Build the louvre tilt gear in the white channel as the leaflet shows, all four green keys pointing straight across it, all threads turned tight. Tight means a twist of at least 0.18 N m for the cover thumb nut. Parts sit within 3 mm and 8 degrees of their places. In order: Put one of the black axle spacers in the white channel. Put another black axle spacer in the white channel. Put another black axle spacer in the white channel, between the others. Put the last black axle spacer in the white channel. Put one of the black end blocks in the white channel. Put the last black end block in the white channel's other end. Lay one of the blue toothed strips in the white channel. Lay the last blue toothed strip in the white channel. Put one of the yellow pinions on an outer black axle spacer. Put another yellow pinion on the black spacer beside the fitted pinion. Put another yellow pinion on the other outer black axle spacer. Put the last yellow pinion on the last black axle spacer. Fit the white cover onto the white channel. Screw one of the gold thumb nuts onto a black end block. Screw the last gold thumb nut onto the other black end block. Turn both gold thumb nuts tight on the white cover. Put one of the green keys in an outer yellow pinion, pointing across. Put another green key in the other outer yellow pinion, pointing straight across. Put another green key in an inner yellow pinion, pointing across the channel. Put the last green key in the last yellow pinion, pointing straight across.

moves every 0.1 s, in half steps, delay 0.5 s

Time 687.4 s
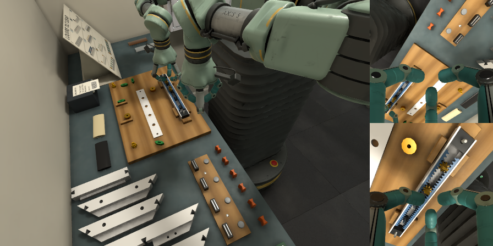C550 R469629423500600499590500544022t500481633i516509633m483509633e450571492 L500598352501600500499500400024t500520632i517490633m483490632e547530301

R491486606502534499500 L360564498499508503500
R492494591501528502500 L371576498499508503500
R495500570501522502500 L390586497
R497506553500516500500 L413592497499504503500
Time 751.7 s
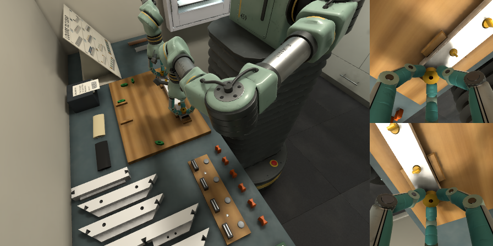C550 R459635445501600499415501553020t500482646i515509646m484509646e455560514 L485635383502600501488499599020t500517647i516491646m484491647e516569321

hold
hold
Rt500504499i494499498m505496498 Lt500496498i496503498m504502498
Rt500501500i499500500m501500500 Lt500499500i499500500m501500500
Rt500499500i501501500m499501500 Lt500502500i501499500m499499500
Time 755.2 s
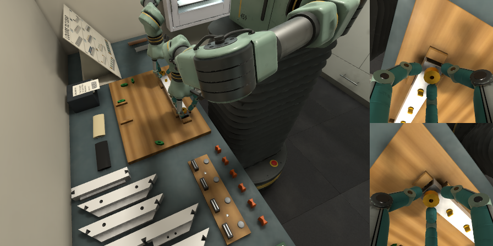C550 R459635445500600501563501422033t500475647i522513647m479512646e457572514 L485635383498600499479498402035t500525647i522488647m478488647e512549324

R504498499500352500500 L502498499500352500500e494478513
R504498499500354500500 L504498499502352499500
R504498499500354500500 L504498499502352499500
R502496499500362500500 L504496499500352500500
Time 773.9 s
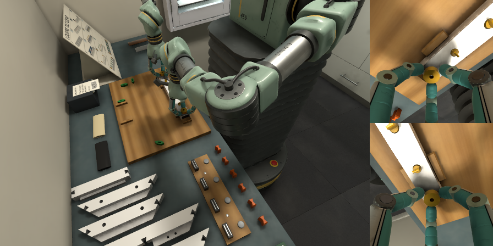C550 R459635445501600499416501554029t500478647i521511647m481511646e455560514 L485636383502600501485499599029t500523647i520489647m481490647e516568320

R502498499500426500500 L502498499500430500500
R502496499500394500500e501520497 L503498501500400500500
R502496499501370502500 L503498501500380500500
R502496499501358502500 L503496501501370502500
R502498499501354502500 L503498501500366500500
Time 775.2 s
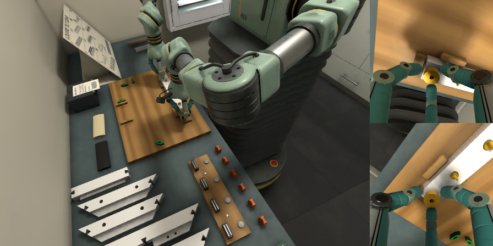C550 R459636445501600501426501433034t500475647i522512647m479513646e455565514 L485636383499600502402499520034t500525647i522487647m479488647e515560320

R504496499500352500500 L502498499500362500500
R504498499501352502500 L502498499500362500500
R504498499501352502500 L502498499500364500500
R502498499501352502500e507530502 L502498499500364500500
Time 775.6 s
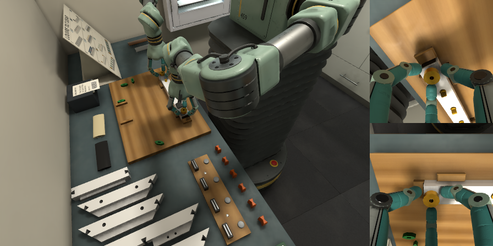C550 R459636445501600501487501401034t500475647i522512647m479513646e456568514 L485636383498600501410499456034t500525647i522487647m479488647e514556322

R502496499500352500500 L502496499500362500500
R503496501500352500500 L503496501500362500500
R503496501500352500500 L502496499500362500500
R503498501500352500500 L504498499500372500500e494478513
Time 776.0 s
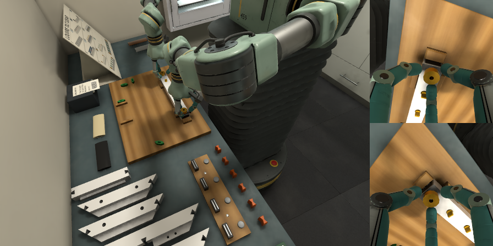C550 R459635445500600501563501423034t500475647i522512647m479513646e457571514 L485636383498600499465499406034t500525647i522487647m479488647e512551324

R502498499501352502500 L502498499500388500500
R502498499501352502500 L504498499500416500500
R504496499500352500500e509530496 L502498499501450502500
R504496499500362500500
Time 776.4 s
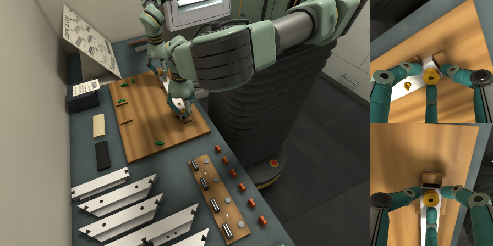C550 R459635445499600500600501503034t500475647i522512647m479513646e458575515 L485636383499600498547499412034t500525647i522487647m479488647e511545327

R502498499500378500500 L503498501500492500500
R502498499500410500500
R502498499500446500500
hold
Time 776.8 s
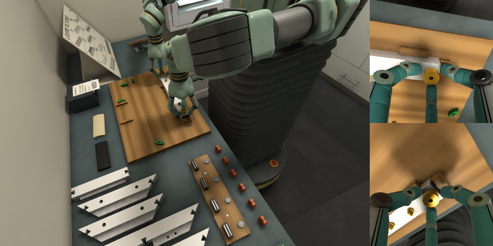C550 R459636445499600499567502574034t500475647i522512647m479513646e459579516 L485636383501600498590499457034t500525647i522487647m479488647e510541329

hold
hold
L504498499
hold
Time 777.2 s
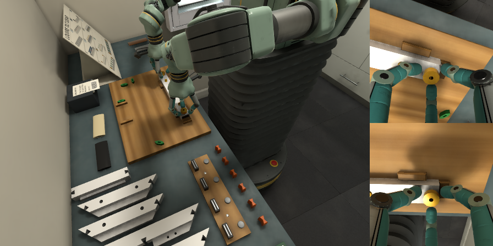C550 R459636445500600499504501600034t500475647i522512647m479513646e460583516 L485636383501600498594499467034t500525647i522487647m479488647e509541329

Rt500506500i495498500m504498500 Lt500495500i496503500m504502500
hold
Rt500506500i495498500m504498500 Lt500495500i495503500m504502500
Rt500506500i495497500m504498500 Lt500495500i495502500m504503500
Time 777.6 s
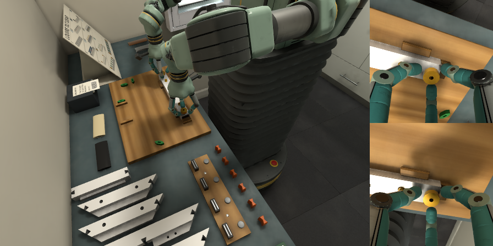C550 R459636445500600498493502600034t500475647i522512647m479513646e461583516 L485636383501600498594499467034t500525647i522487647m479488647e509541329

Rt500501500i495497500m504498500 Lt500495500i495502500m504503500
Rt500500499i500500499m504497500 Lt500495500i499500500m501500500
Rt500504499i497498499m501499500 Lt500496498i493504497m506503497
Rt500510497i491495496m506496497 L502498499t500491495i487508493m513507493
Rt500513495i486492493m511494494 Lt500488493i482511490m518510490
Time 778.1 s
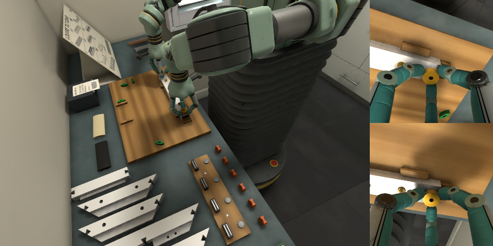C550 R459636445500600498494502600025t500480647i517510647m482511646e461583516 L485636383501600498594499467025t500519647i518490647m482490647e509541329

Li483510490
R503498501501514502500i487492493 L502496499500514500500m516509491
R503496501501538502500 L503496501500538500500
R503496501500570500500 L503496501500568500500
R503496501500600500500t500512494i486492492m512493493 L504498500501598502500
R503498501500622500500t500514493i484491491m513492492 L504498499501618502500
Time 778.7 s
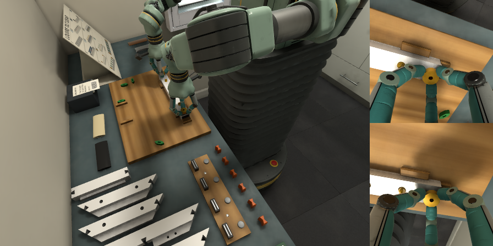C550 R459635445500600498494502600020t500482647i516509647m485509647e461583516 L485636383501600498594498467020t500517646i516491647m484491646e509541329

R502498499500634500500t500512494i486492492m512492493e492482495 L504496499501630502500
R502496499500640500500t500513494i484492492m513491492 L502496499500634500500
R502496499500640500500t500514493i483491490m515490491 L502496499498636501500m517507491
R502496499500640500500t500510496i488493494m510493495 L503498501498636501500
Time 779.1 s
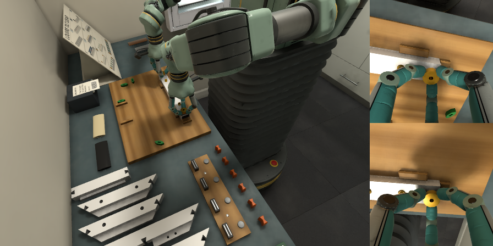C550 R459636445499600499510501600020t500482647i516509647m485509646e460582516 L485636383501600498588498452020t500517646i515491646m484492646e509542329

R502496499500640500500m510493494 L504496500498638501500e511538483
R502496499500642500500 L504498500500638500500
R502496499500642500500 L504496499500638500500
R502496499500642500500e493482494 L504498499500636500500
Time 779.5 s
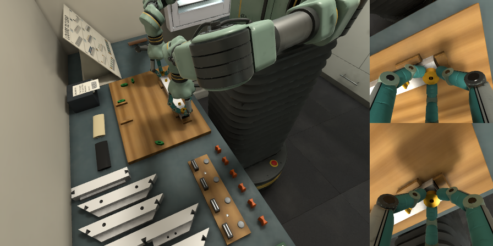C550 R459636445499600499564501577020t500483647i516509646m485510646e459579516 L485636383499600499547499412019t500517646i515491646m483492646e511546326

R504496499500640500500 L504496499500636500500i485511491m517507491
R504498499500640500500 L504498499500636500500
R504498499500640500500 L502498499500638500500
R502496499500642500500 L502498499500628500500
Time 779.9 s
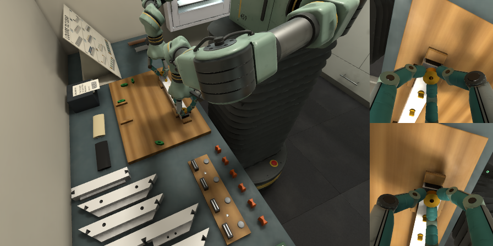C550 R459636445499600500600501502020t500482647i516509647m485510646e458575515 L485636383498600499466498406020t500517646i515491646m484491646e512551323

R503496501500642500500i487494494 L503496501500612500500
R502496499500640500500t500511495i486493493m511492494 L504496500500584500500
R502496499500640500500i487494494m510492495 L504496499501550502500
R502496499500640500500e497488497 L502496499501524502500
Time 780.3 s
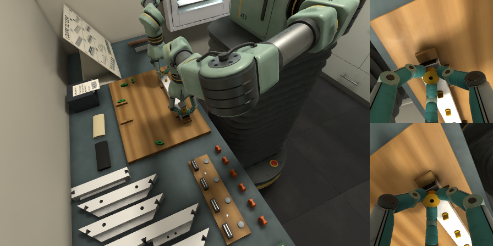C550 R459636445499600501573501431020t500482647i516509647m485510646e457572514 L485636383498600501411499454020t500517646i516491646m484491646e514556321

R502496499500640500500t500510496
R503498501500642500500
R503496501500642500500m511493494
R503496501501632502500
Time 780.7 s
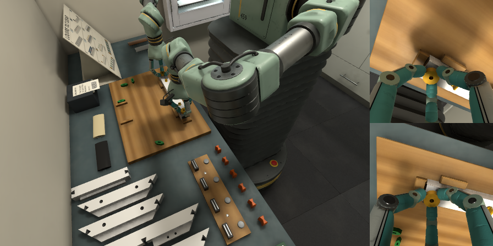C550 R459636445500600501504501400020t500482647i516509647m485510646e456568514 L485636383499600502401499516020t500517646i516491646m484491646e515560321

R502496499500614500500
R502496499500586500500 Lm517505492
R502496499500552500500t500511495i486493493m511491494
Ri485494493
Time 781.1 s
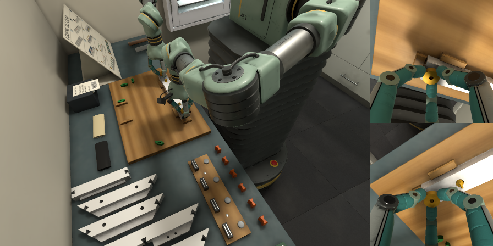C550 R459636445501600501441501419020t500482647i515510647m484509646e455566514 L485636383499600502404498526020t500517646i515491646m484492646e515561320

Rt500511495i484495492m511490493
Rt500513494i482494491m512489492
Rt500514493i480494490m514488491
hold
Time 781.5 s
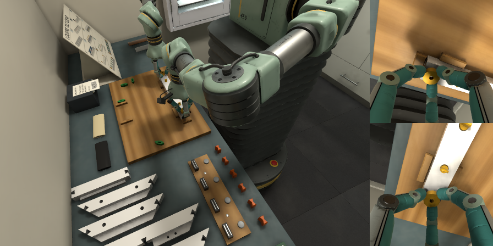C550 R459636445502600500402502481020t500483647i516508647m485510646e455563514 L485636383499600502404498526020t500517646i515491646m484492646e515561320

L504498500500524500500
Rm514487491 L504498500500564500500i486512491
L504498500500580500500
L504496499500564500500
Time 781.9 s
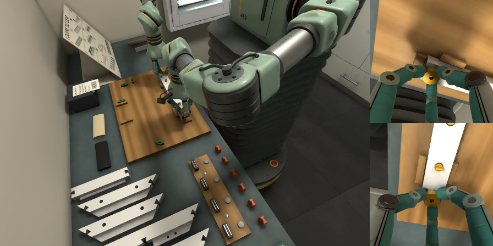C550 R459636445502600500400502491019t500483647i516508647m486510646e455562514 L485636383499600502404498526020t500517646i515491646m484491646e515561320

hold
hold
Ri480495490m514487491 Li488514491
hold
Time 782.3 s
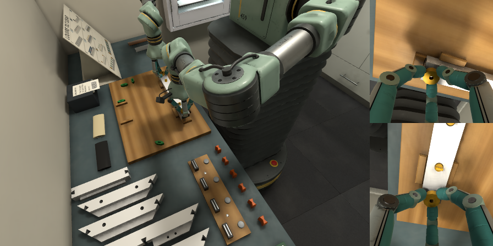C550 R459636445502600500400501491019t500483647i516508647m486510646e455562514 L485636383499600502407498537020t500517646i515491646m484491646e515562320

hold
L503498501500544500500
L503498501500578500500
L503498501500578500500i489515492
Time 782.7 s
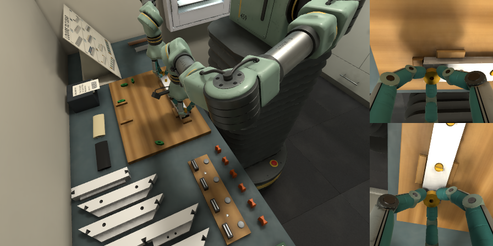C550 R459636445502600500400502491019t500483647i516508647m485510646e455562514 L485636383500600502420498560019t500517646i514490646m484491646e516563320

hold
L505496502500524500500
hold
Lt500487493i488509492
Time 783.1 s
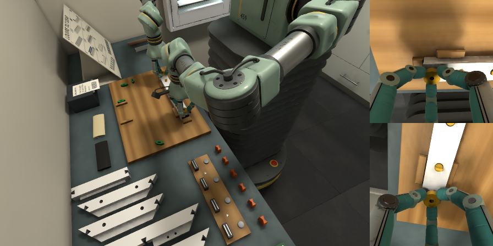C550 R459636445501600500400501491019t500483647i515508647m485510646e455562514 L485636383500600502423498564019t500518646i514490646m484491646e516564320

L504498500
Ri480496491 Lt500487494i487507492
L504498500500506500500
L504496500500534500500
